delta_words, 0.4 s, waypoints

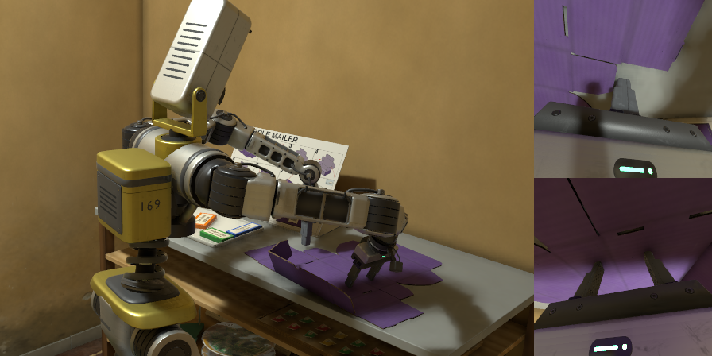R 278 750 1697, -26 90 34, -78 0 -62, 69. L 147 742 1934, 0 100 -1, -62 1 79, 0. Base. Camera 768, 1 28 96, 100 -5 0

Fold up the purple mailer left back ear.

R left 1 down 12 near 2 tipaway 0 open 1 L right 2 down 5 tipaway 0 B500500500
